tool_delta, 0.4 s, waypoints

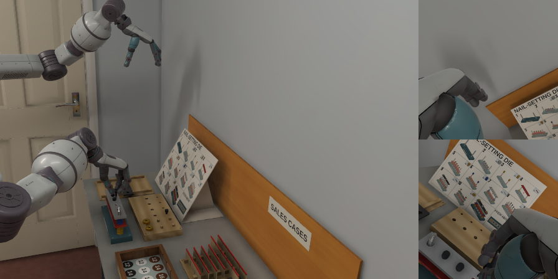R -325 720 1405, 3 100 2, 85 -4 52, 3, tips 22 46 153, 34 68 154, 9 70 155. L -279 301 1807, 0 100 0, -89 0 -45, 119, tips 22 14 152, 30 -130 154, 6 -130 154. Base. Camera 888, 2 34 94, 100 -5 0

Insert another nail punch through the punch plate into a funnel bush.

R499498506501500499497t500511496i499495498m500494497 L500500500 B500500500
